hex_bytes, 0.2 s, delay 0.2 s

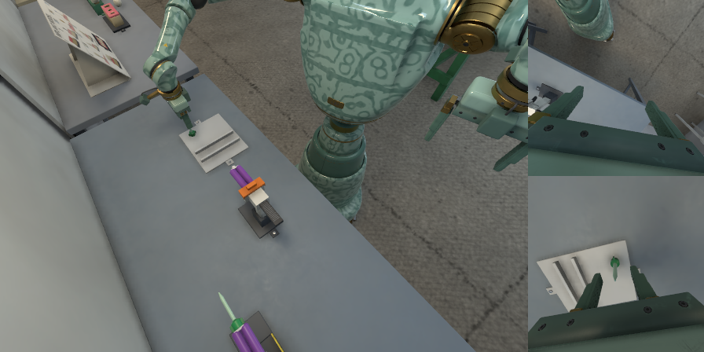R -326 652 639, 1 100 1, -58 -1 81, 50. L 343 398 286, 0 100 0, 79 0 -61, 110. Base. Camera 736, -6 85 52, 100 7 0

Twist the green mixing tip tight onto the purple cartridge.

8067F29108008008008C1800800800800800800000800800800
